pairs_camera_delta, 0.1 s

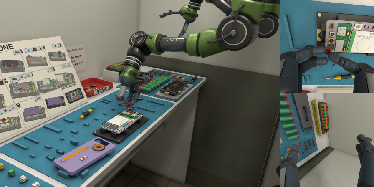R 157 -340 1285, -70 44 56, -52 -86 1, 126, tips 0 -75 146, 12 74 147, -12 74 147. L -48 44 945, -8 94 32, -50 24 -83, 2, tips 0 10 129, 12 -12 132, -12 -5 128. Base. Camera 425, 6 -93 -35

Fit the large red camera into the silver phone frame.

R: position x=+0 y=+0 z=+0 rotation rx=-0.1 ry=+0.0 rz=+0.0 thumb thumb_x=+0 thumb_y=-1 thumb_z=+0 index index_x=+0 index_y=+0 index_z=+0 middle middle_x=+0 middle_y=+0 middle_z=+0 | L: position x=-4 y=+11 z=-2 rotation rx=-0.3 ry=-1.5 rz=-0.2 grip=-2 thumb thumb_x=+0 thumb_y=-5 thumb_z=-2 index index_x=+0 index_y=+8 index_z=-5 middle middle_x=+0 middle_y=-1 middle_z=+0 | base forward=+0 left=+0 turn_left=+0.0
